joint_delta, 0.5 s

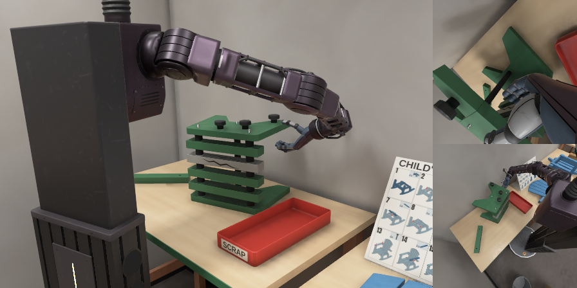R joints 58 55 -80 54 154 -74 67, 515 -244 1000, 9 98 20, 7 19 -98, 62, tips 12 2 105, 18 76 105, 3 77 105, -11 77 102, -23 78 91. Torso joints 764. Base. Camera -628 -670 1290, 83 50 -26, 51 -86 -4

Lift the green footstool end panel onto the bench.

R498502502543493536520501t500500500i500501500m500500500r500500500l500501500 B500500500
